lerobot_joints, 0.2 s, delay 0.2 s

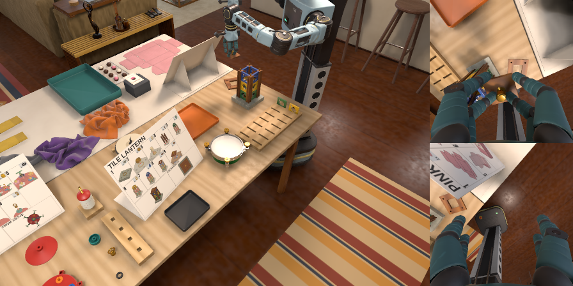R joints 91 70 -74 123 -80 104 -20, 387 -264 302, 0 0 -100, -27 -96 0, 112, tips 19 -66 131, 19 66 131, -19 65 131, -19 -66 131. L joints 90 25 -77 85 -92 103 -29, 507 85 285, 0 1 -100, 2 -100 -1, 33, tips 19 25 131, 19 -25 131, -19 -14 129, -19 14 129. Torso joints 745. Base. Camera 979 1539 1157, -17 -67 -72, -97 26 -1
{"right_j1.pos": 91.2, "right_j2.pos": 70.2, "right_j3.pos": -73.8, "right_j4.pos": 123.2, "right_j5.pos": -80.3, "right_j6.pos": 104.2, "right_j7.pos": -19.9, "right_grip.pos": 100, "right_thumb_x.pos": 18.6, "right_thumb_y.pos": -66.5, "right_thumb_z.pos": 131.0, "right_index_x.pos": 18.6, "right_index_y.pos": 66.3, "right_index_z.pos": 131.3, "right_middle_x.pos": -18.6, "right_middle_y.pos": 65.5, "right_middle_z.pos": 131.2, "right_ring_x.pos": -18.6, "right_ring_y.pos": -66.2, "right_ring_z.pos": 131.2, "left_j1.pos": 89.6, "left_j2.pos": 24.8, "left_j3.pos": -76.6, "left_j4.pos": 85.0, "left_j5.pos": -92.1, "left_j6.pos": 103.5, "left_j7.pos": -28.9, "left_grip.pos": 30, "left_thumb_x.pos": 18.6, "left_thumb_y.pos": 24.8, "left_thumb_z.pos": 131.4, "left_index_x.pos": 18.6, "left_index_y.pos": -24.6, "left_index_z.pos": 131.0, "left_middle_x.pos": -18.6, "left_middle_y.pos": -14.4, "left_middle_z.pos": 128.9, "left_ring_x.pos": -18.6, "left_ring_y.pos": 14.1, "left_ring_z.pos": 129.1, "t1.pos": 745.3, "forward.pos": 0.0, "left.pos": 0.0, "turn_left.pos": 0.0}

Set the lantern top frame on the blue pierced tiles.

{"right_j1.pos": 90.8, "right_j2.pos": 70.4, "right_j3.pos": -74.0, "right_j4.pos": 123.4, "right_j5.pos": -80.7, "right_j6.pos": 103.7, "right_j7.pos": -19.9, "right_grip.pos": 100, "right_thumb_x.pos": 18.6, "right_thumb_y.pos": -66.2, "right_thumb_z.pos": 131.6, "right_index_x.pos": 18.6, "right_index_y.pos": 66.2, "right_index_z.pos": 131.7, "right_middle_x.pos": -18.6, "right_middle_y.pos": 66.5, "right_middle_z.pos": 131.6, "right_ring_x.pos": -18.6, "right_ring_y.pos": -66.1, "right_ring_z.pos": 131.3, "left_j1.pos": 92.1, "left_j2.pos": 16.6, "left_j3.pos": -79.3, "left_j4.pos": 82.0, "left_j5.pos": -89.6, "left_j6.pos": 101.5, "left_j7.pos": -27.6, "left_grip.pos": 30, "left_thumb_x.pos": 18.6, "left_thumb_y.pos": 24.8, "left_thumb_z.pos": 131.4, "left_index_x.pos": 18.6, "left_index_y.pos": -24.9, "left_index_z.pos": 131.0, "left_middle_x.pos": -18.6, "left_middle_y.pos": 2.1, "left_middle_z.pos": 121.2, "left_ring_x.pos": -18.6, "left_ring_y.pos": -2.4, "left_ring_z.pos": 121.3, "t1.pos": 749.0, "forward.pos": 0.0, "left.pos": 0.0, "turn_left.pos": 0.0}
